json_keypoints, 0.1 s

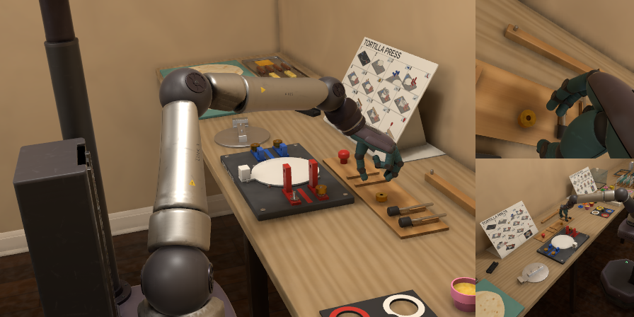R 580 340 85, -1 0 -100, 96 -27 -1, 38, tips 15 20 125, 23 73 125, 6 73 125, -10 40 66, -22 39 60. Base. Camera -12 -822 682, 20 90 -39, 97 -25 -7
{"arm": {"points": [580.8, 340.0, 205.3, 552.3, 347.8, 85.5, 607.9, 332.0, 85.2], "thumb": [14.6, 20.2, 124.5], "index": [23.4, 72.8, 125.3], "middle": [6.3, 73.3, 125.1], "ring": [-10.1, 39.9, 66.0], "little": [-21.7, 38.8, 59.6]}, "base": [0.0, 0.0, 0.000]}

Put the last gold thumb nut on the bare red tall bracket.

{"arm": {"points": [586.8, 337.1, 204.8, 558.6, 344.7, 84.9, 614.5, 330.2, 84.7], "thumb": [14.6, 20.1, 124.5], "index": [23.4, 72.5, 126.0], "middle": [6.3, 72.5, 125.8], "ring": [-10.2, 39.9, 65.9], "little": [-21.2, 39.3, 59.3]}}
